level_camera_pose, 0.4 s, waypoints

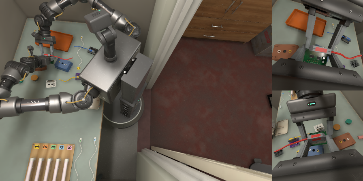R -535 955 554, -8 70 -71, -100 -4 8, 54. L -537 977 542, 11 72 68, 99 -5 -11, 74. Base. Camera 1142, 8 95 30, 100 -8 0
R366739388492570429400496508054 L366744386511572568599495489074 B500500500

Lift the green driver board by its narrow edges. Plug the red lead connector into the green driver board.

R366741389498571430401509511044 L366742385512571570599495489064
